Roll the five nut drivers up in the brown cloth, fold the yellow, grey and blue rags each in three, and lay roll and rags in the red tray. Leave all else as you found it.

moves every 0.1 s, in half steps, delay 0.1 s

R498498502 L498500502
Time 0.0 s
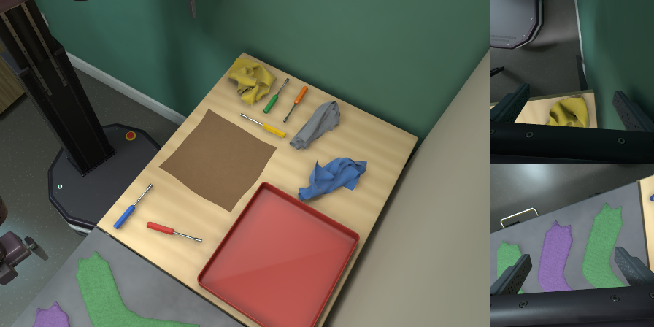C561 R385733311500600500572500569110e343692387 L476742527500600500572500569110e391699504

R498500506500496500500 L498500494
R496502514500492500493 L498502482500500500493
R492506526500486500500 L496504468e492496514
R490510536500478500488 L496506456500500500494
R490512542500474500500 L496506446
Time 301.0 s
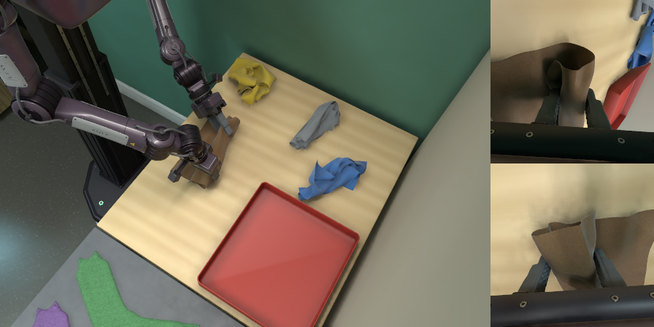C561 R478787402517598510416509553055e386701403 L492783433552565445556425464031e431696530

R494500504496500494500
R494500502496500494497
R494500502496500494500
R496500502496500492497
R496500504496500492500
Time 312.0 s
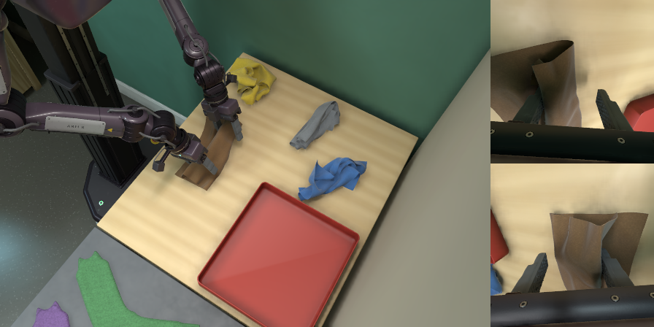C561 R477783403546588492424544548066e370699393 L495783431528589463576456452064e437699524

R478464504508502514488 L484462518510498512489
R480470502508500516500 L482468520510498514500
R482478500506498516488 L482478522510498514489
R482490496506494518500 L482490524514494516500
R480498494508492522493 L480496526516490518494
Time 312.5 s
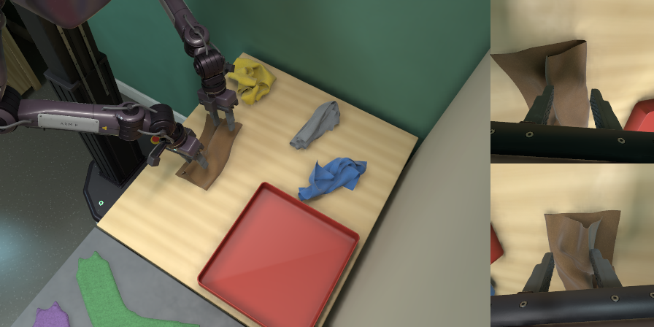C561 R472776404534594497419531550048e367699395 L490776436517594471581470449047e433698525

R478500490508490522500 L480500530516488520500
R478502488508490522495 L476502532516488520495
R478504486506492520500 L478504534514490518500
R482504488506492518497 L480504532512492516497
R484504488506494516500 L484504528510494514500
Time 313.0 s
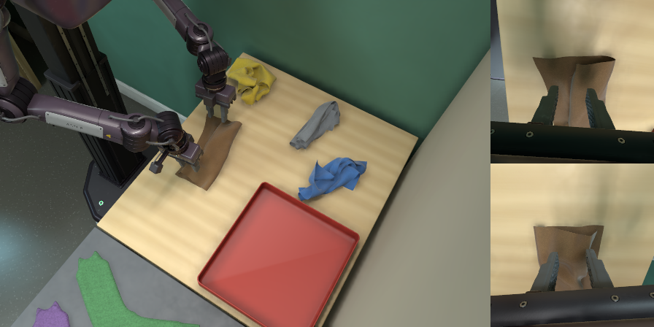C561 R466776401515599506411511545036e372701404 L485776444502599486589492455036e428698520

R490502492504496510500 L488504520508494510500
R494500496 L492502510
R496500500500500502500
hold
hold
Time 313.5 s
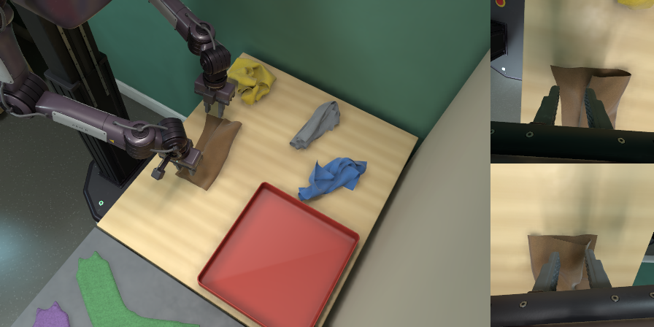C561 R464776399506599509409502542033e376701408 L482776449495599491591501459033e425698517

R498500502500504500500 L498500502500494500500
R496500504500512500500 L498500500502486500500
R494498508500520500500 L494498500502478500500
R492498512500526500500 L494498500502472500500
R492498512500530500500 L492500500502468500500
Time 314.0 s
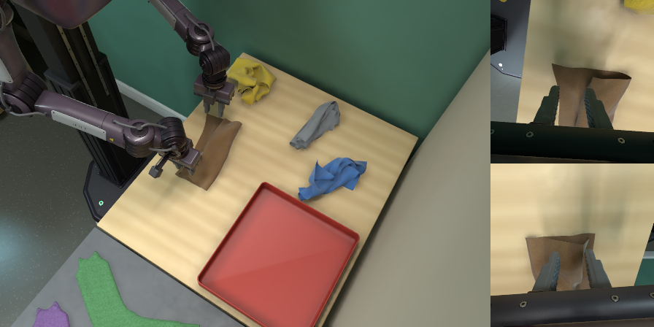C561 R463777399506599509413501549033e375701408 L482776449495600492595502468033e425698517

R492500512500532500500 L492500500502464500500
R494500512500534502500 L494500500502464502500
R494500512500534502500 L494500498502464502500
R494500510500532500500 L494500500502464500500
R494502510500532500497 L492500500502464500497
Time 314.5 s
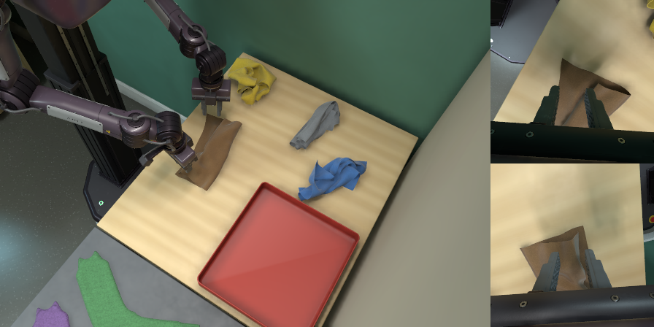C561 R462776402508599507430501571033e371701410 L481777448497600492600503497033e424698517

R494500510500534500497 L492500500502464500500
R494500508498534500500 L492502500502464500500
R494500508500532500500 L494502502502464500500
R496502508500532502500 L494500500502464502500
R496502508500534502500 L496500500502464502500e494502486
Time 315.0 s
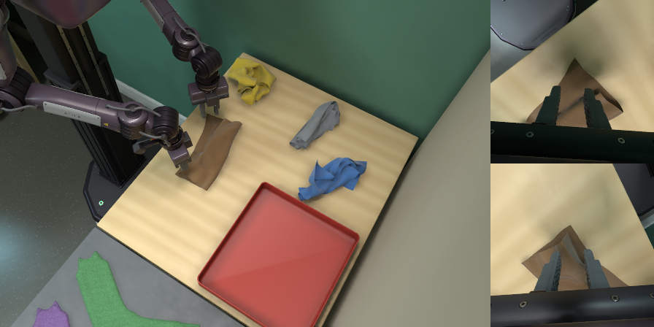C561 R461777405509600504458500591030e368700411 L479777448499600494594503535030e423697518

R496502506500534500500 L496502500502464500500
R496502506500532500500 L494502500502464500500
R496500506500532500500 L494502500502464500500
R496502506500534500500 L496502500504464500500
R498502506500534500500 L496502500504464502500
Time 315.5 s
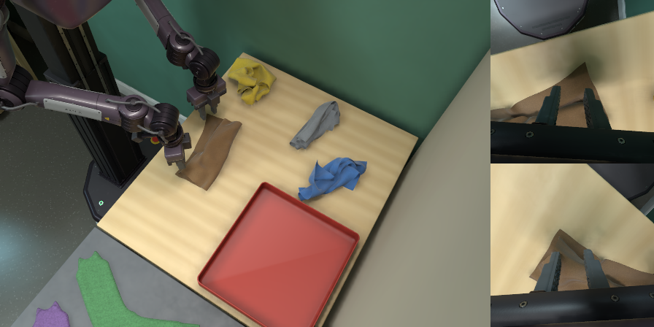C561 R460778406509600501489500599030e368700412 L478778448500600495576503565030e422698515

R498504504500532502500 L498502500502464502500
R498504504500532502500 L498502500502462500500
R498502504500532500500 L498504500502464500500
R498502504500534500497 L496504502502464500497
R498504504500534500500 L496504502502464500500
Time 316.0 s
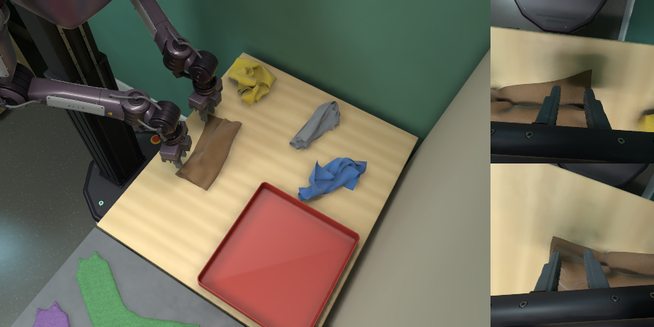C561 R460779407508600499521500598030e368700413 L477779448500600498549502587030e422698511

R500504502500532500500 L498504500502464500500
R498504502500532502500 L498504502502464500500
R498504500500532502500 L498506502502466502500
R500510500498520500500 L498510500502478502500
R500516502498508500500 L498516500502490500500
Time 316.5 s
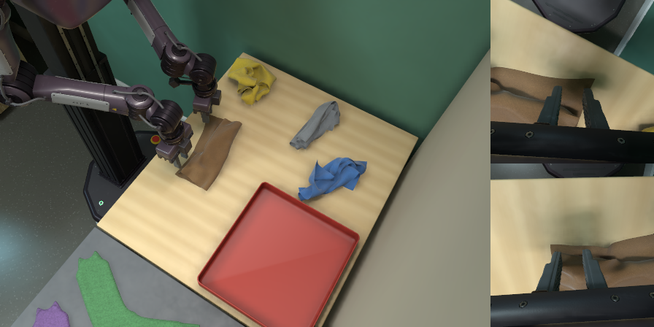C561 R459780408506600497550500587027e370700415 L477780448500600500517500599027e420698506

R500524500500502500500 L500524502e500498494
R500526500 L500528502e504500502
R500522500 L498522502e504502504
R500516500 L498516502e502502502
Le500500502
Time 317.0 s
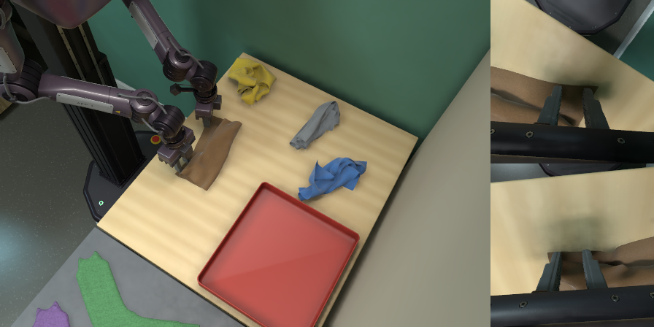C561 R460786407506600496553500585027e373700417 L477786448500600501513499599027e421698505

hold
R500498500
L498500500
hold
hold
hold
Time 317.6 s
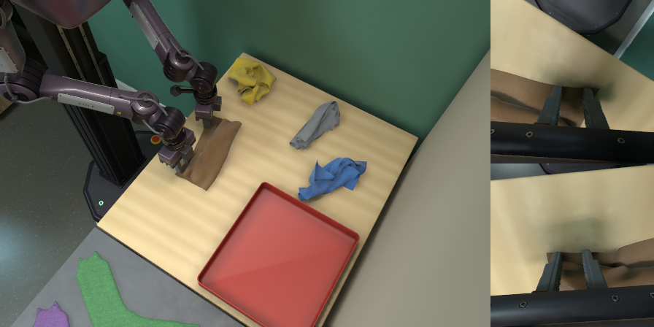C561 R460787407506600496553500585027e374701417 L477788448500600501513499599027e421698505

R498500502
R498502502 L498502502
L498504502
R500502500 L498504502
L498504502
R498502500500500500497 L498504502500500500497
R498502500
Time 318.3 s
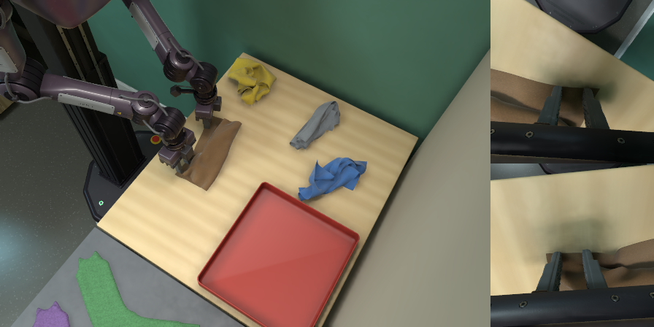C561 R460788407506600496553500585027e374700417 L477788448500600500513500599027e421698504

L498504502500500500497
hold
L498504502500500500497
R498504500
hold
L498504502500500500496
R498502500 L498504502500500500509
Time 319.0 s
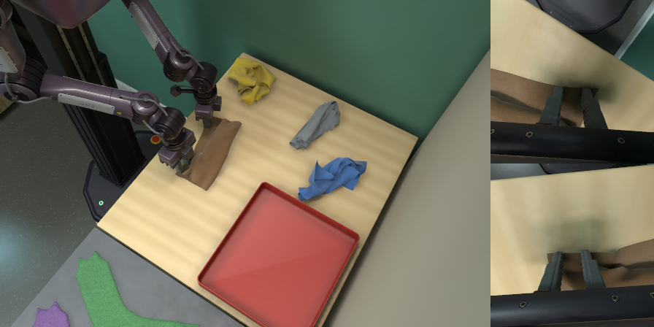C561 R460788407506600496553500585024e374701417 L477788448500600500513500599024e420698504

hold
R498502500500500500496
L498502502500500500497
R498504500
L498504500
R498502500
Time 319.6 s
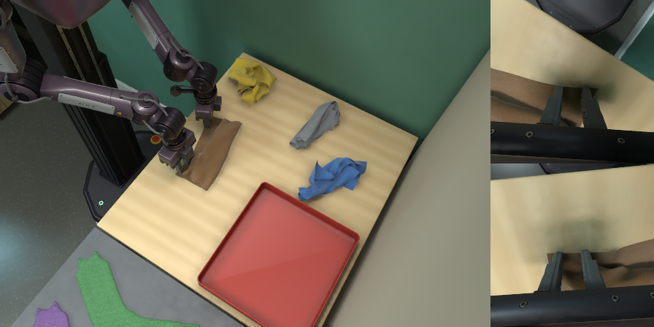C561 R460788407506600496553500585024e374701417 L477788448500600500512500599023e420698504

hold
R498504502500500500497
L498504502500502500497
R498502502500500500497 L498502502
hold
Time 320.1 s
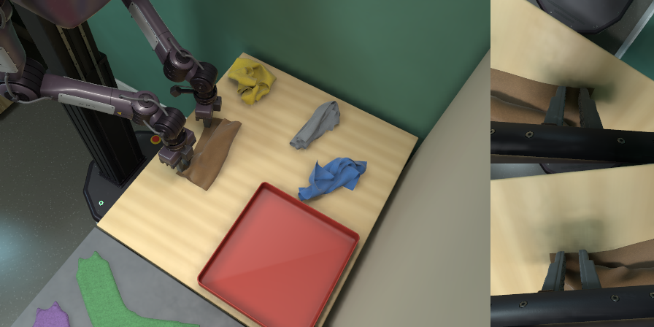C561 R460788407506600496553500585017e374701417 L477788447500600500513500599017e420698504

L498504502500500500497
R498504502500500500497 L498504502500500500497
hold
L498504502500500500497
R498504502500500500487 L498504502500500500493
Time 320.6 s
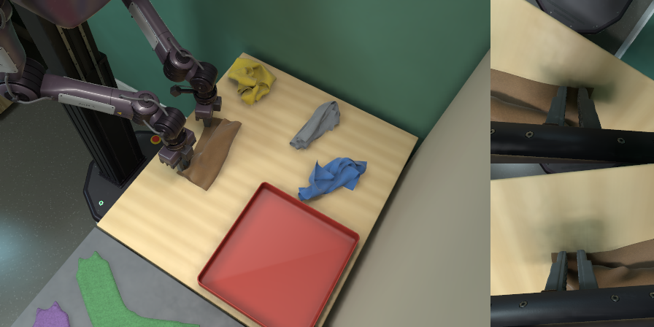C561 R460788407506600496553501585013e374701417 L477788448500600500513500599014e420698504

R498502502 L498504502500500500493
L498504502500500500494
R498504500
hold
hold
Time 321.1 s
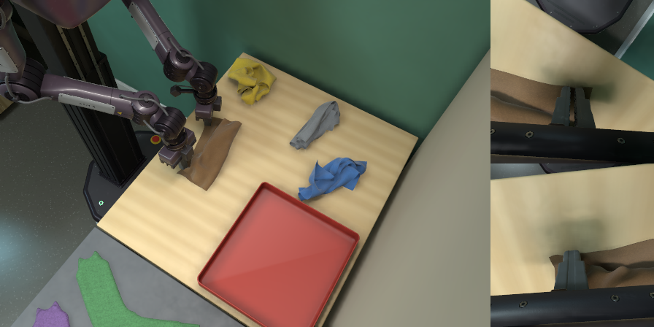C561 R460788407506600496553501585000e374701417 L477788448500600500513500599005e420698504

L498502502500500500490
hold
L498504500
hold
R498502502
hold
R498504500
hold
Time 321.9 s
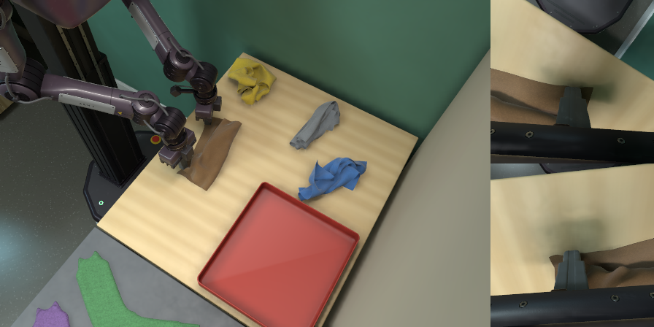C561 R460788407506600496553501585000e374701417 L477788448500600500513500599000e420698504

hold
R496500502502498500510 L498500502500502500510
R494498502502496500512 L498498500500504500512
R494494504500496502500 L498492498500506500500
R494490506500494502520 L496488498500506500520
R496492504502494502500 L496492500500504500500
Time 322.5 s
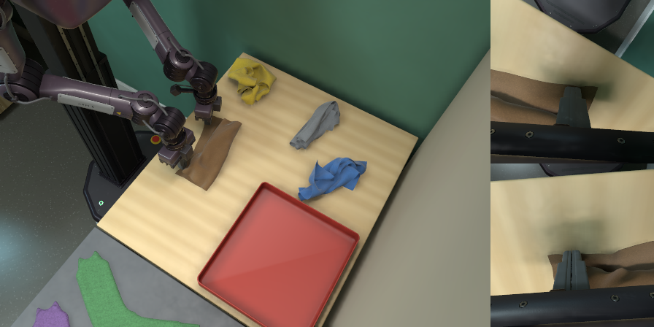C561 R460787408505600496551500586007e373701417 L477787447500600500516500599000e421698505

R498496504502496500514 L496496498500504500521
R500498504 L498498494
R500502506500500500508 L498500492500500500508
R500502506 L498500492
R500502504500500500505 L498498494500500500505
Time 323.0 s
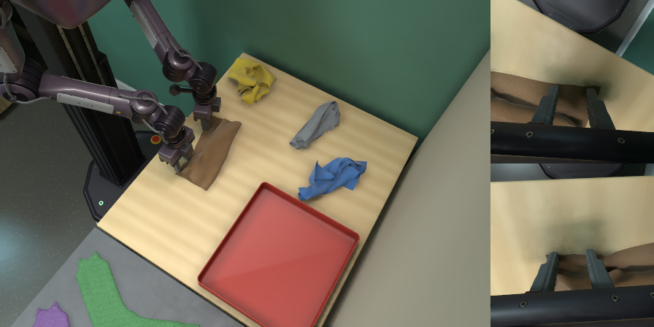C561 R460787409505600498549500587036e373700417 L476786446500600500518500598036e422698506

R500502502 L498498496
R500502502 L500500498
R502500500 L500502498
R506500498 L500504498
R506502496 L500504498
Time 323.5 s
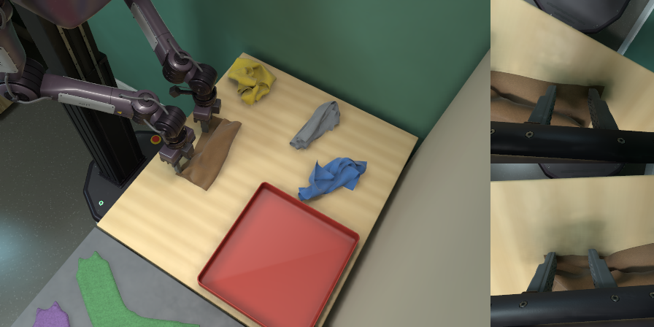C561 R460787409505600498549500587041e374701417 L477787445500600500518500598041e422698505

R506502496 L500504500
R506502496 L500504500
L498504502
L498502502
hold
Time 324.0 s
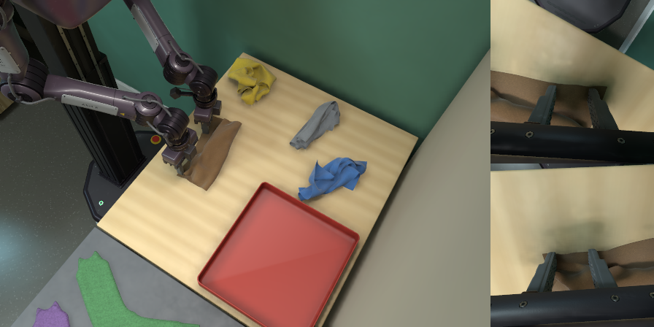C561 R462788408505600498549500587041e376701417 L477788444500600500518500598041e422699504

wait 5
R500502500
R500504500 L498502500
R500506500 L498504500
hold
R498506500500500500497 L500504502
R498506500500500500509
R500506500500500500490
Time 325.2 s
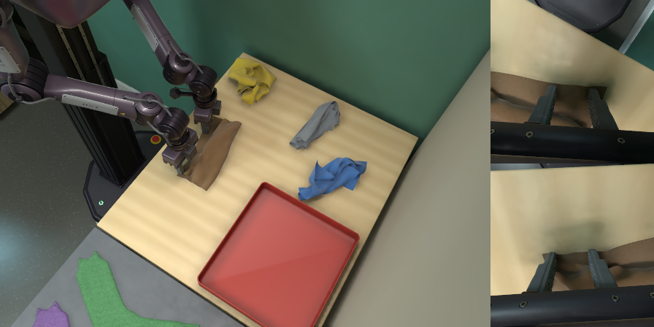C561 R462788408505600497549500587041e376701417 L477788444500600500518500598041e422698503

R500506500500500500505 L498504502500500500496
hold
R498506502
hold
R496506500502500500497 L498504502500500500495
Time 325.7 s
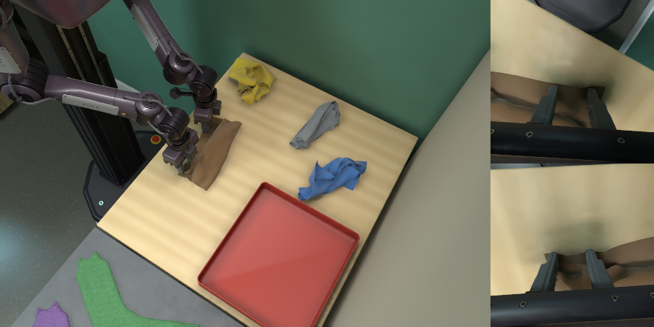C561 R462788408505600497549500587036e376701417 L477788444500600500518500598037e422698503

hold
hold
hold
hold
hold
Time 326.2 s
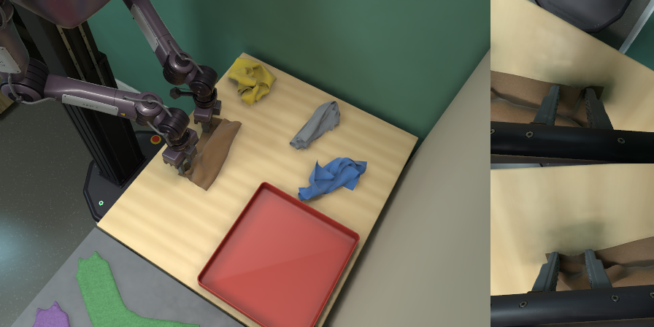C561 R462788408505600497549500587033e376701417 L477788444500600500518500598033e422698503

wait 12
L498506502
hold
L498504502
hold
hold
R496506502500500500497
R496506502500498500490
R496506502500498502497
hold
R498506502502500500507
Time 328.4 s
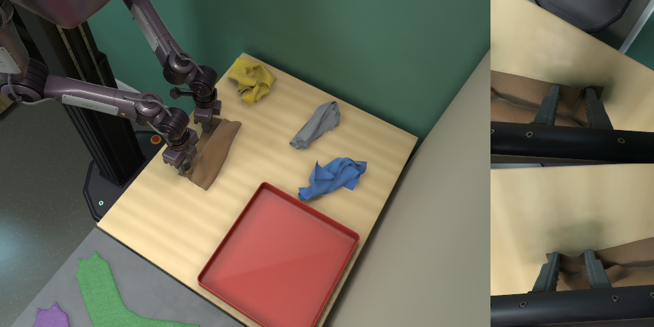C561 R462788408505600497549500587026e376701416 L477788444500600500518500598033e422699503

hold
hold
hold
hold
R496506500500500500496 L498506502500500500496
hold
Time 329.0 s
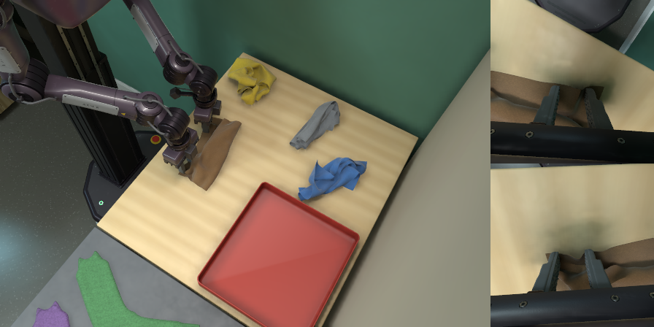C561 R462788408505600497549500587033e377701417 L477788444500600500518500598033e422698503

L498504502
hold
R496508500500500502496 L498504502500500500496
R496506500
R496506500502500500500 L498504502500500500497
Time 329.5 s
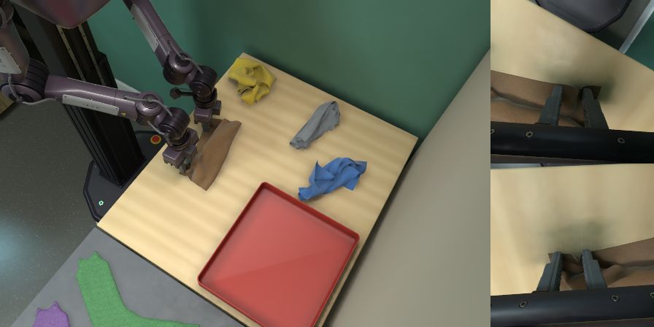C561 R462788408504600497549501587026e377701417 L477788444500600500518500598026e422698503

hold
R496506502500500500495 L498506502500500500497
hold
R496506502500500500496 L498504502500500500496
hold
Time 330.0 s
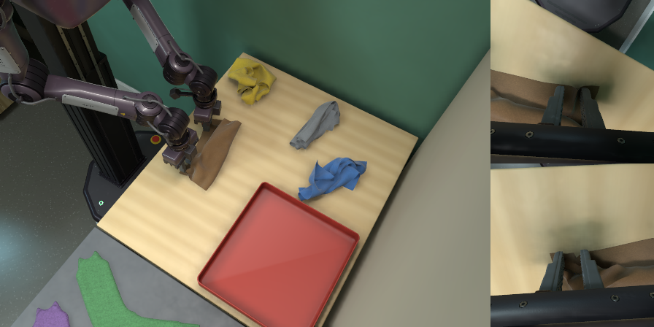C561 R462788408505600497549500587018e376701417 L477788444500600500518500598017e422698503

R498508502500500500495 L498504504500500500495
hold
R496506502502500502493 L498504502500500500494
R496506502502500502493 L498504502502500500494
L498506502500500500495
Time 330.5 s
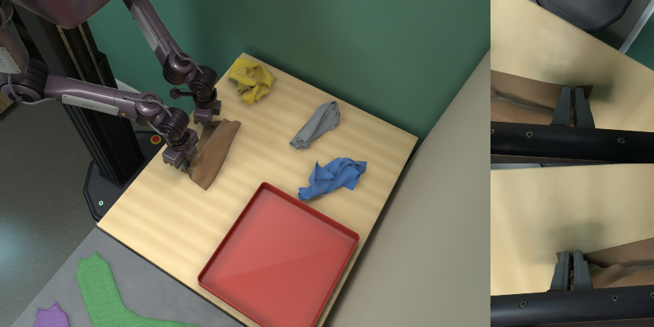C561 R462788408505600497549500587004e376701417 L477788444500600500518500598004e422698503

hold
L498504504
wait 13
L498506504
hold
R498508502 L498504504
hold
R496506502
hold
R498506502500500500495
hold
